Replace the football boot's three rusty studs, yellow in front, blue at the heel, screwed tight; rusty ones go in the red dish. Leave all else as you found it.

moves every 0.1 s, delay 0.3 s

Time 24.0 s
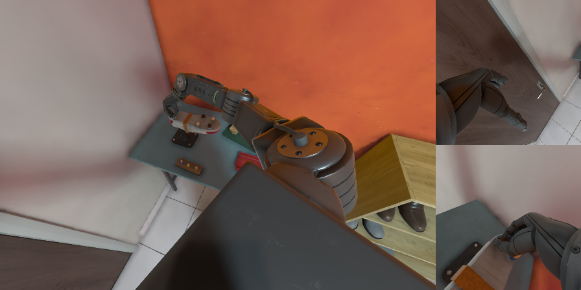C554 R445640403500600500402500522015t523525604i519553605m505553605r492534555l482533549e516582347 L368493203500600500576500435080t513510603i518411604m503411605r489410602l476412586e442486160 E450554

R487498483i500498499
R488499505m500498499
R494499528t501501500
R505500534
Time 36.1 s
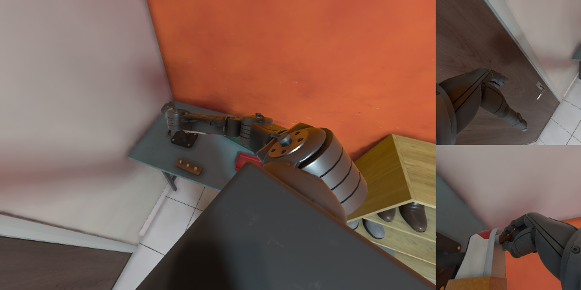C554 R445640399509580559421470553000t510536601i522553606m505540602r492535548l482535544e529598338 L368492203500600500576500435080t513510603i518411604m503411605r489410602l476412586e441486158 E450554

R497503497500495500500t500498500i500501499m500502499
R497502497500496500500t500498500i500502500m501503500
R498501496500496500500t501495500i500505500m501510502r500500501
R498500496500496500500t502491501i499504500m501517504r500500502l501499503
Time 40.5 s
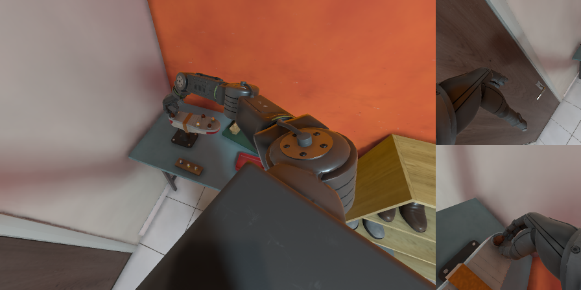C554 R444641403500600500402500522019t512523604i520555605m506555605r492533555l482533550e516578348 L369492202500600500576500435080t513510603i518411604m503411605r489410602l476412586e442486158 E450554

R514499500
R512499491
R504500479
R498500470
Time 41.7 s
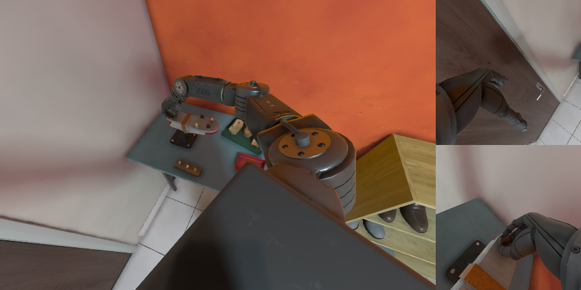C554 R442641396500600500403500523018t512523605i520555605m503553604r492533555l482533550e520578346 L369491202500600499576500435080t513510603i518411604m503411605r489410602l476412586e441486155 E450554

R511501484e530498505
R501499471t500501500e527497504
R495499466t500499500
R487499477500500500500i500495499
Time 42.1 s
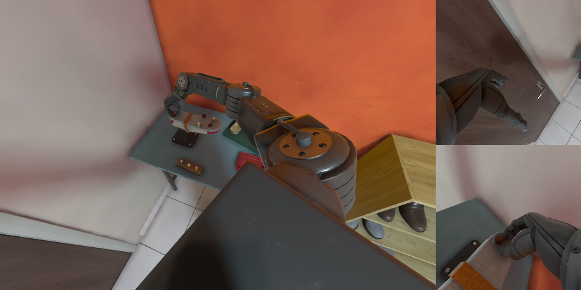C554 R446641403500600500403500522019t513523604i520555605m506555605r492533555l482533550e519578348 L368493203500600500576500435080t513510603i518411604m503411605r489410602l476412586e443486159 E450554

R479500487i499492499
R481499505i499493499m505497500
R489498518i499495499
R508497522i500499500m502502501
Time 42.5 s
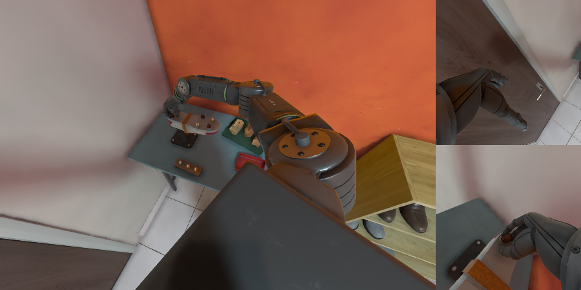C554 R446641396500600501403500524022t512524604i521560606m501557605r492533555l482533550e526577347 L369492202500600499576500435080t513510603i518411604m503411605r489410602l476412586e442486156 E450554

R521499515t499505499i500502500
R520501500t499508499
R511501484t500503500
R501500471
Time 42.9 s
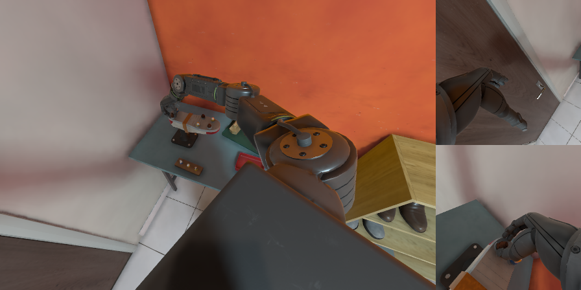C554 R442640402500600500403500523023t514517605i520553605m506554605r492533555l482533550e516578348 L368493202500600500576500435080t513510603i518411604m503411605r489410602l476412586e442487159 E450554

R494499466
R487499476i500495500
R479500487i500492499m502498499
R481499505i499492499
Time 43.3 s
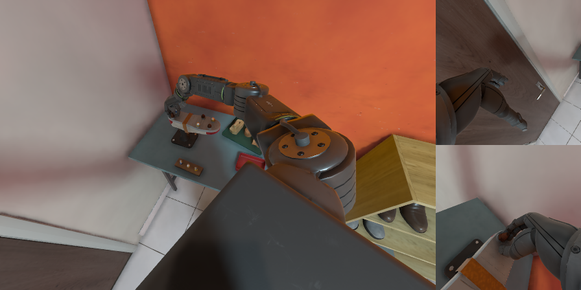C554 R446641398500600500403500523021t513524605i520560606m505555605r492533555l482533550e524578347 L369492202500600499576500435080t513510603i518411604m503411605r489410602l476412586e442486157 E450554

R488498517i499494499
R501497521i500499500m503501501
R508499515i500502500m501501500
Rt497508498
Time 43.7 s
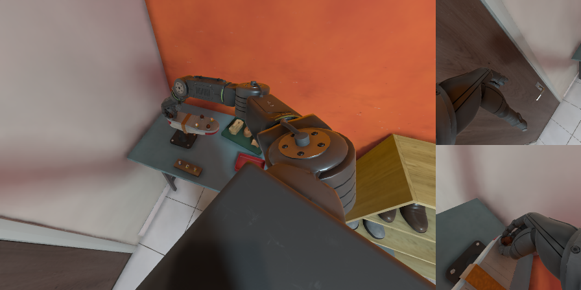C554 R441641395500600500403500523018t513524605i520555605m504554605r492533555l482533550e520579346 L369491202500600499576500435080t513510603i518411604m503411605r489410602l476412586e441487155 E450554

Rt498508498
R504500501t499503499
Rt500499500
hold
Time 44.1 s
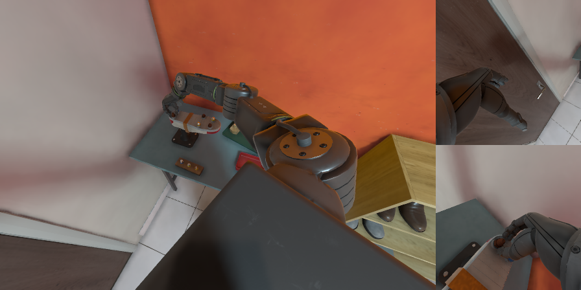C554 R444641403500600500403500523020t513522605i520554605m506555605r492533555l482533550e516579348 L368493203500600500576500435080t513510603i518411604m503411605r489410602l476412586e442486159 E450554

hold
hold
hold
hold
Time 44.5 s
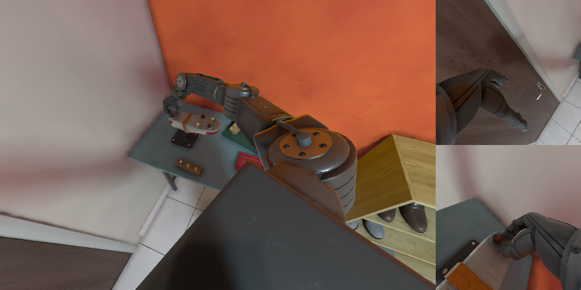C554 R444641403500600500403500522018t512524604i520555605m506556605r492533555l482533550e516579347 L369492202500600500576500435080t513510603i518411604m503411605r489410602l476412586e442486158 E450554

hold
R503499497t501498500i500503500m499502500
R504499496
R504499494
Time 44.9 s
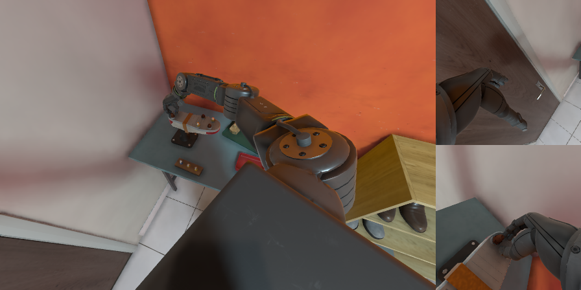C554 R444641403500600500403500523019t512523604i520555605m506556605r492533555l482533550e516579347 L369492203500600500576500435080t513510603i518411604m503411605r489410602l476412586e442486158 E450554

R502499492e509498502
R499499489e509497502
R498499487500501500500
R499499489504506499500
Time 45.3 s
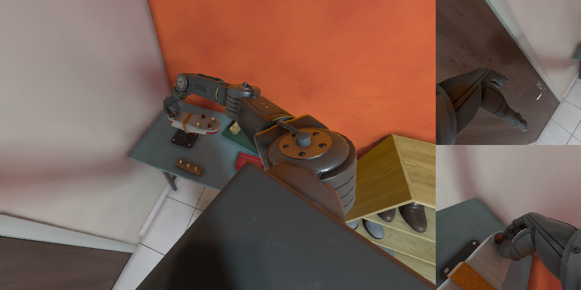C554 R445641402500600500403500523023t513522604i520558605m505557605r492533555l482533550e518579347 L369492202500600500576500435080t513510603i518411604m503411605r489410602l476412586e442486158 E450554

R500499492508512498500
R501498495511517497500
R500498496512519498500
R500498496512519498500
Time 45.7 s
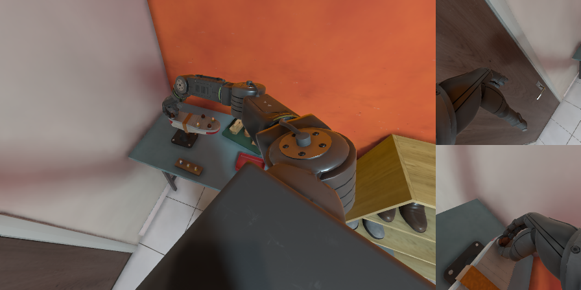C554 R444641399500600501403500524023t513522604i520558605m505557605r492533555l482533550e521578348 L369492202500600500576500435080t513510603i518411604m503411605r489410602l476412586e442486158 E450554

R499498497513520498500
R499498497513520497500
R499499498513520497500
R500499498513520497500
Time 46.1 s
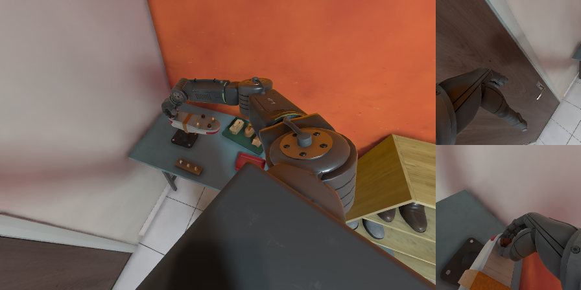C554 R444641398505599513410499543023t513522604i520558605m505557605r492533555l482533550e526576349 L369492202500600500576500435080t513510603i518411604m503411605r489410602l476412586e442486158 E450554

R500499498514520498500
R500499498514520498500
R499500499514520497500
R499500499513520497500
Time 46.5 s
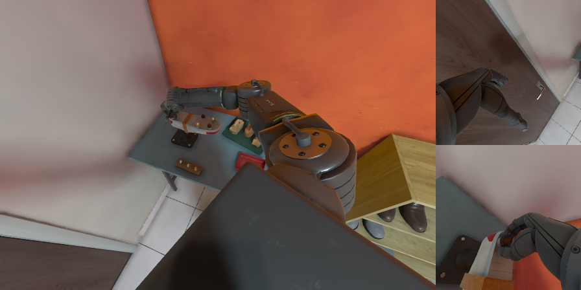C554 R444641398513596525421495561023t513522604i520558605m505557605r492533555l482533550e525578349 L369492203500600500576500435080t513510603i518411604m503411605r489410602l476412586e442486158 E450554

R499501499513520497500e473508492
R500501498513520497500
R499501498513520497500
R500501498513520497500
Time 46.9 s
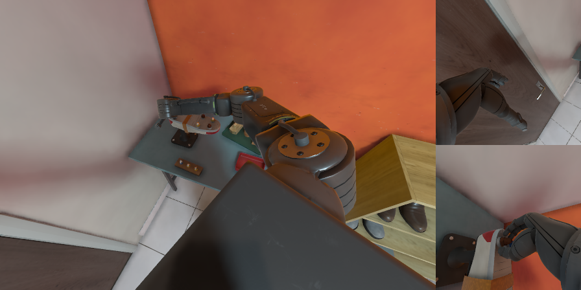C554 R444641398523591535436487576023t513522604i520558605m505557605r492533555l482533550e520582347 L369492203500600500576500435080t513510603i518411604m503411605r489410602l476412586e442486158 E450554

R500502498513518497500
R500501498510513497500
hold
R501500500502503499500
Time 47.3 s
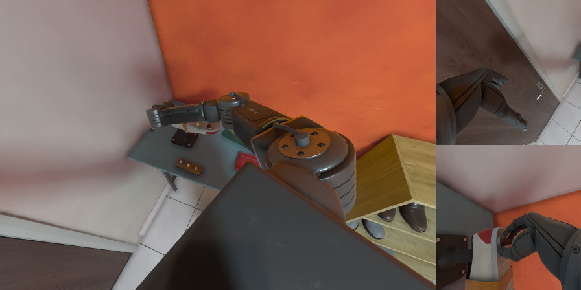C554 R444641398534585541454477586023t513522604i520558605m505557605r492533555l482533550e511584343 L369492203500600500576500435080t513510603i518411604m503411605r489410602l476412586e442486158 E450554

Rt501498501
hold
Rt501501500i500498500m500498500
Rt501504500i500496500m500496500
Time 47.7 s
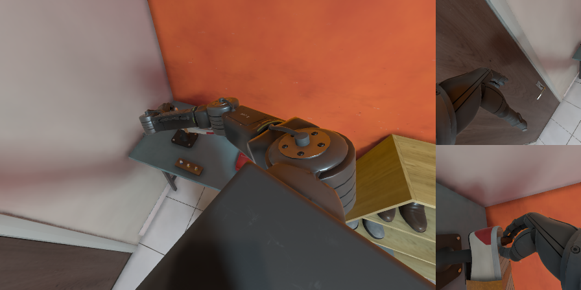C554 R444641398541580544463470588023t512522604i520558605m505557605r492533555l482533550e505586341 L369492202500600500576500435080t513510603i518411604m503411605r489410602l476412586e442486158 E450554

Ri500496500
Rt501504500i500496500m500496500
Rt500504500m501496500
Rt500499500i500501500m501496500
Ri500501500m500496500
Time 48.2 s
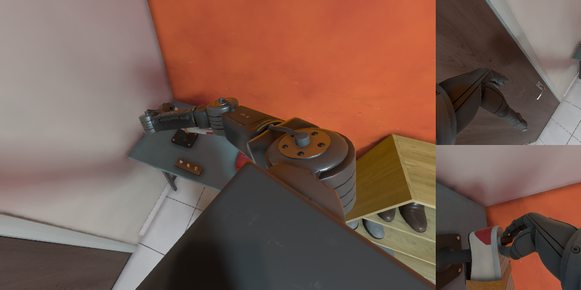C554 R444641398541580544464470588017t512525604i520555605m505554605r492533555l482533550e504586340 L369492203500600500576500435080t513510603i518411604m503411605r489410602l476412586e442486158 E450554

Rt501510497i499494498m499496498r500500499
Rt503526489i498486495m499489494r500500498l501500498
Rt506538479i497479492m499483490r500500497
Ri497479491m499483490
Rt505527486i498482493m499487493r500500498l501500498
R500499500500498500500t505530483i497479491m499486492r500500498
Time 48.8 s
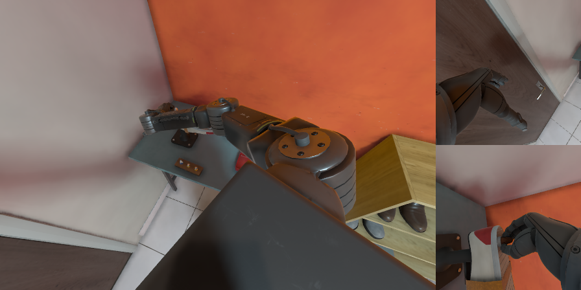C554 R444641398541580544464470588009t512530603i520553605m505550604r492533554l482533549e505586340 L369492202500600500576500435080t513510603i518411604m503411605r489410602l476412586e442486158 E450554

R500500499500492500500t506533480i496477490m499485491r500500498l500500498
R501500499500484500500t506535478i494476489r500500498l500500498
R501500499500477500500t506537476i492475488m499487493r500500498
R501500499500474500500i495472486r500500498l500501498
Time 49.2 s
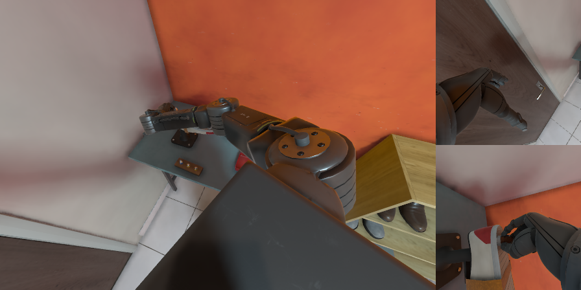C554 R444641398541580544463470588005t513531603i524552605m504545603r492533552l483533546e504586341 L369492203500600500576500435080t513510603i518411604m503411605r489410602l476412586e442486158 E450554

R500500499500473500500r500501498
R500501499500473500500
R500501498500473500500e531489509
R500501498500473500500
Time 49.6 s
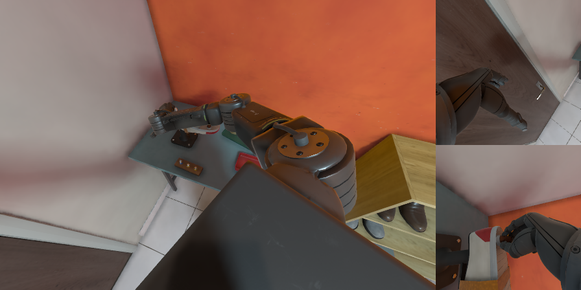C554 R444641398530580552444470577005t515531603i521553606m506544603r492533549l482534544e513585344 L368492203500600500576500435080t513510603i518411604m503411605r489410602l476412586e441486158 E450554

R500502498500473500500t505538475i495474487m498488493r500501499l500501499
R500502498500473500500
R500502498500473500500
R500501498500475500500t504530484i496480492m499491496
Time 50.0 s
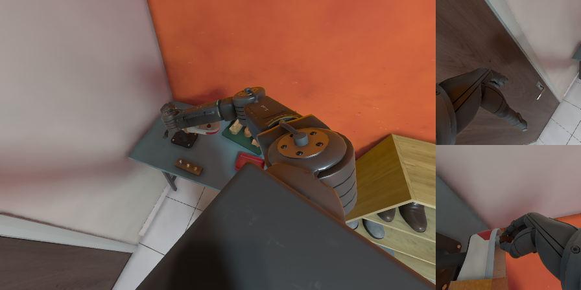C554 R444641399514580559424470558005t514531603i521552605m506544603r492534548l482534544e523582347 L368492203500600500576500435080t513510603i518411604m503411605r489410602l476412586e441486158 E450554

R500501498499481500500t501511496i499493498m500497499
R500501498499488500500t501500500i500501500m500501500
R499501498500493500500t501499500i501501500m501502500
R499501497500495500500t501499499i500502499m501503500
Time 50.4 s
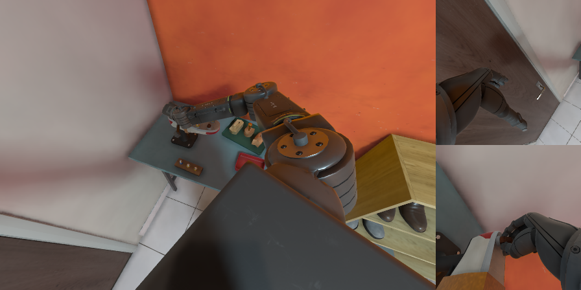C554 R444641399497580560411470534005t512531603i520552606m504544603r492535547l482535543e531579348 L368492203500600500576500435080t513510603i518411604m503411605r489410602l476412586e441486158 E450554

R499501497500496500500t501499500i500502500m501503501
R499501496500496500500t501494500i500506500m501508501r500500501l500500501
R499500496500496500500t501492501i499506500m501513502r500498503l500498502
R499500496499496500500t500492501i499503500m501515503r500499505l500498505
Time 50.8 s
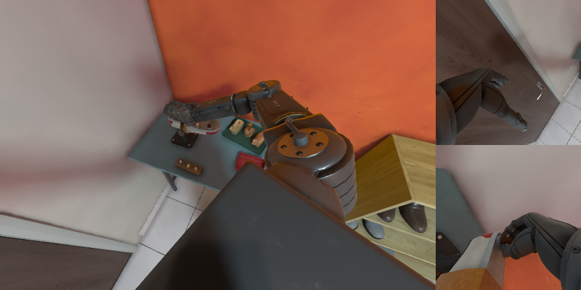C554 R444641399492580559408470527009t512528603i521554605m505545602r492535547l482535543e534578348 L368492203500600500576500435080t513510603i518411604m503411605r489410602l476412586e442486158 E450554

R499498498493499499500t500495501i499500500m500511502l500499503
R500497500486501498500t501496501m499502501r500500503l500500502
R500496502480503498500i500499500m499498500l500500501
R500496502478503497500r500500503l501499503
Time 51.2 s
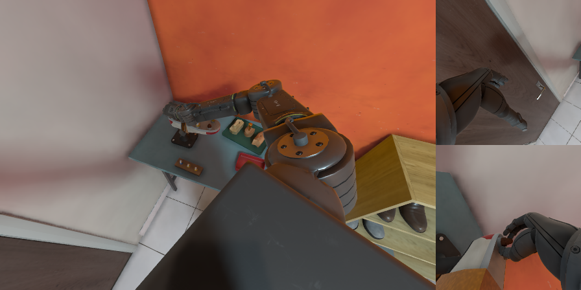C554 R444641398489580558407471523024t512522604i520559605m506559605r492533551l482533546e535578349 L368492203500600500576500435080t513510603i518411604m503411605r489410602l476412586e442486158 E450554

R500497502477503497500t501499501m500498500e480466509
R500497501477503497500t501500500
R501497502478504497500t500501500
R501497503479505497500e473475503
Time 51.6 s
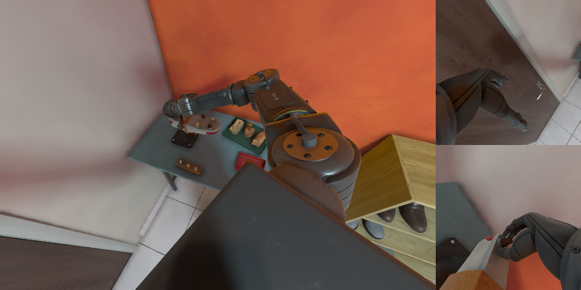C554 R444641398493591541407479531026t512520604i520558605m505558605r492533554l482533549e532571351 L369492203500600500576500435080t513510603i518411604m503411605r489410602l476412586e442486158 E450554

R500497505479505497500t500501500
R499498502479505498500
R496499493483502499500
R494499485t500502500i500497500m500498500
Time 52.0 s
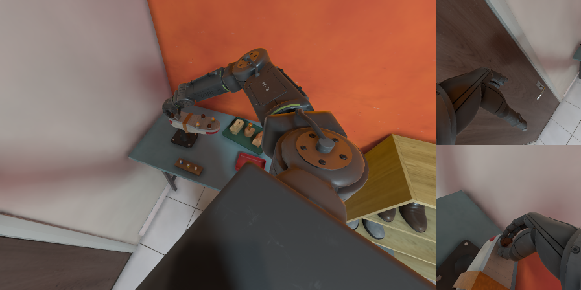C554 R444641399498598518408491538025t512520605i520558605m505558605r492534555l482532550e524560353 L369492203500600500576500435080t513510603i518411604m503411605r489410602l476412586e442486158 E450554

R490499486t501509498i499495499m500496499
R488499494t500502500i500498500m500499500
R495499512t501510498i499495499m500496499
R506499527t499497501i500501501m500500501
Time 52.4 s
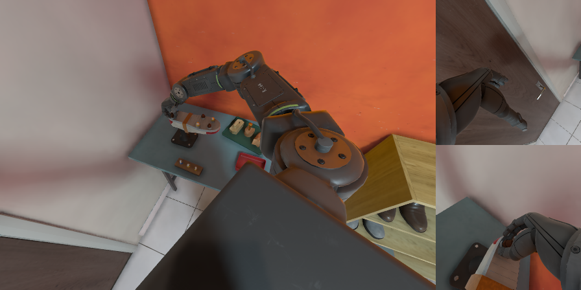C554 R443641396500600501409500542022t513522605i520557605m505557605r492534555l482532550e520562352 L369492202500600500576500435080t513510603i518411604m503411605r489410602l476412586e442486158 E450554

R519500524i500501500
R527500512e517499502
R522501497t491499500e520489504
R507501483t493502499
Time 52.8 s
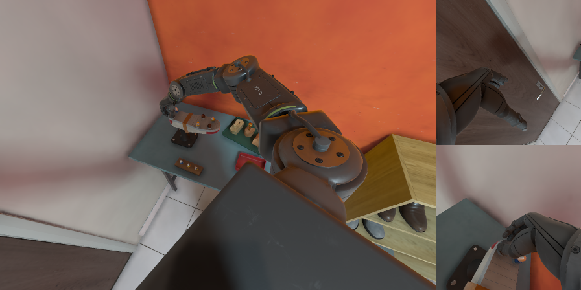C554 R441640400500600500409500541016t522525604i519554605m505554605r492534555l482532550e517564352 L369492203500600500576500435080t513510603i518411604m503411605r489410602l476412586e442486158 E450554

R496500474t498501500
R489499470t499501500
R484498480i500494499
R479499492
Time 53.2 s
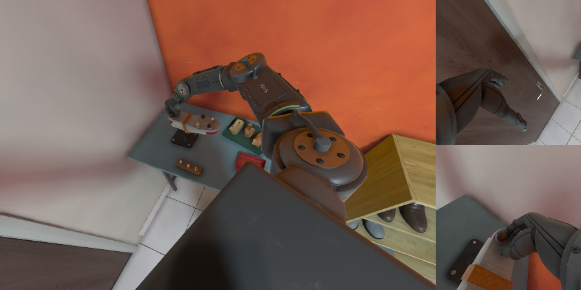C554 R446641399500600500409499542022t512523605i520559606m505555606r492534555l482532550e522563352 L369492203500600500576500435080t513510603i518411604m503411605r489410602l476412586e442486157 E450554

R484499507i500494499m504497499
R495498521499499500500m504499499
R509499524i500500501m501500500
R515500517i500502500
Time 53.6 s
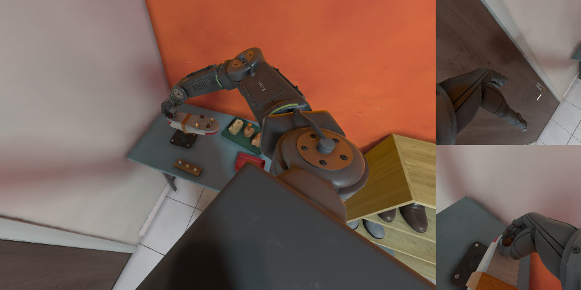C554 R441641395500600500409500542019t512523605i520555605m504555606r492534555l482532550e519560351 L369492202500600499576500435080t513510603i518411604m503411605r489410602l476412586e441486156 E450554

R514501509t493507498i500502500
Rt494508498
Rt498504499
Rt501500500
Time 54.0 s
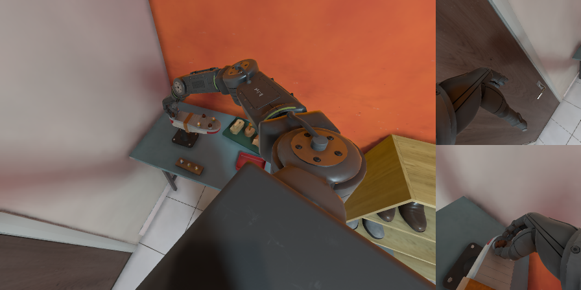C554 R444641403500600500409500542023t515519605i520554605m506555605r492534555l482532550e518566352 L368493203500600500576500435080t513510603i518411604m503411605r489410602l476412586e443486159 E450554

hold
hold
hold
hold
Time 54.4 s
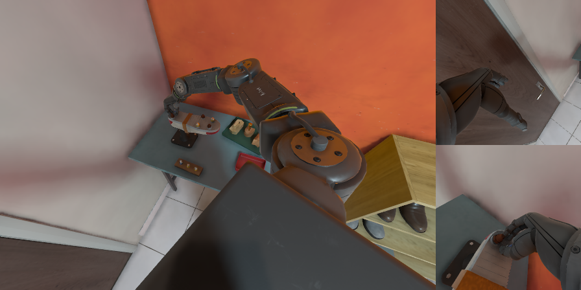C554 R445641402500600500409500542018t512524604i520555605m506555605r492534555l482532550e519566351 L369492202500600500576500435080t513510603i518411604m503411605r489410602l476412586e442486157 E450554

hold
hold
R507499497
R511499494
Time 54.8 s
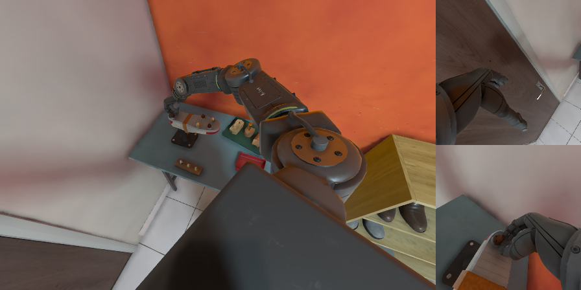C554 R445641403500600500409500542019t513524604i520555605m506555605r492534555l482532550e519565352 L369492202500600500576500435080t513510603i518411604m503411605r489410602l476412586e442486158 E450554

R508499487e512490503
R500499479e504486504
R492499473
R488499472i500496500
